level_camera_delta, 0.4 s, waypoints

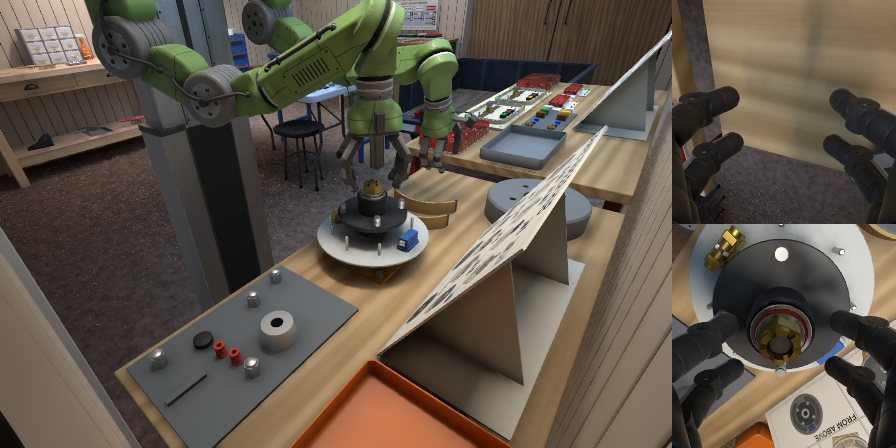R 57 287 615, 0 100 -1, 99 0 11, 61, tips 19 -38 146, 18 38 147, -18 38 147, -18 -39 146. L 258 359 884, 22 94 26, -61 34 -72, 60, tips 19 38 146, 18 -38 146, -18 -38 146, -18 38 147. Base. Camera 450, -3 53 85, 100 5 0

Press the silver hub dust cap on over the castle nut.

R467465457500511500499t500500500i500500500m500500500r500500500 L500500500500500500499t500499500i500499500m500500500r500500500 B500500500
